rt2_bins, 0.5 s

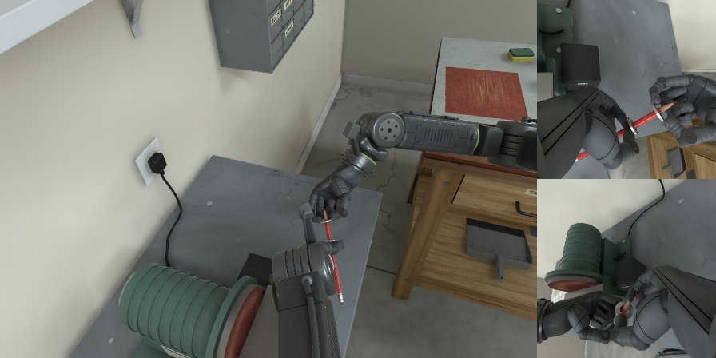R 449 -240 190, -3 97 -25, 79 -14 -60, 10, tips 15 22 91, 15 54 92, 6 37 57, -8 34 50, -18 34 45. L 432 -213 160, -59 -67 -45, -69 13 72, 0, tips 14 -29 90, 16 -45 92, 5 -38 54, -9 -35 49, -18 -35 44. Camera 431 153 719, 19 -66 -72, -98 -20 -8

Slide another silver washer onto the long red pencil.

0 126 134 124 128 128 128 233 128 128 128 128 128 128 128 128 128 128 128 128 128 128 128 128 128 128 128 128 128 253 128 128 128 128 128 128 128 128 128 128 128 128 128 128 128
